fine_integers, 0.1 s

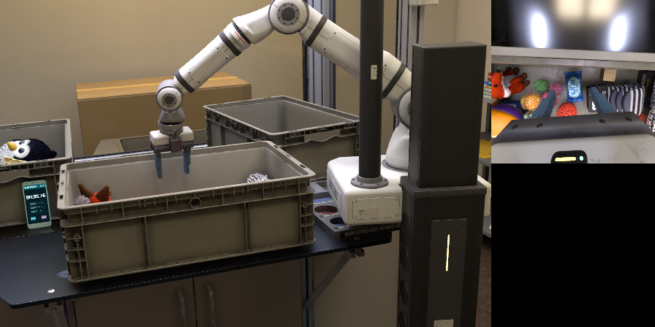R 160 647 155, 16 6 -99, 37 -93 1, 68. Base. Camera -1403 472 626, 96 -2 -28, -3 -100 -5
16001,64704,15527,-30513,-5796,-2672,6796,0,0,0

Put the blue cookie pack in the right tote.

15953,64615,13658,-30473,-5789,-2712,6796,8,0,0
